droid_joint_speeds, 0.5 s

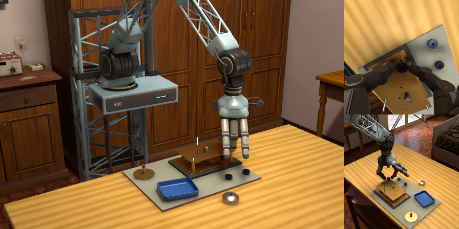R joints -10 31 5 103 -3 46 44, 694 158 88, 0 0 -100, 88 -47 0, 28, tips 0 -26 175, 30 125 157, 0 25 178, -30 124 157. Torso joints 470. Camera 1799 -636 699, -83 43 -35, 46 89 -1

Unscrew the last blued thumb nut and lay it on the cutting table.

[-0.22, 0.00, -0.29, 0.00, 0.21, 0.00, 1.20, 0.82, 0.000, 0.000, 0.000, 0.000, 0.000, 0.000, 0.000, 0.000, 0.000, 0.000, 0.000, 0.000, -0.002]
